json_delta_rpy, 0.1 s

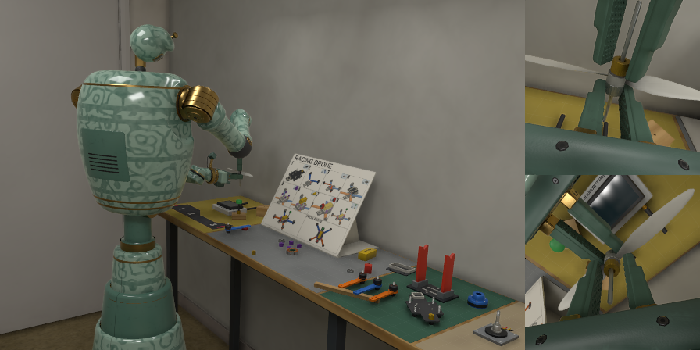R 547 -127 1050, 1 1 -100, 88 48 1, 24. L 542 -126 1011, 87 -49 -11, -49 -87 0, 16. Base. Camera -1519 -1202 1483, 89 41 -20, 43 -90 3

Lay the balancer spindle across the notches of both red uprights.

{"right": {"position": {"x": 0.6, "y": 0.0, "z": -0.4}, "rotation": {"roll": -0.2, "pitch": 0.1, "yaw": 1.0}, "grip": 0.27}, "left": {"grip": 0.00}}
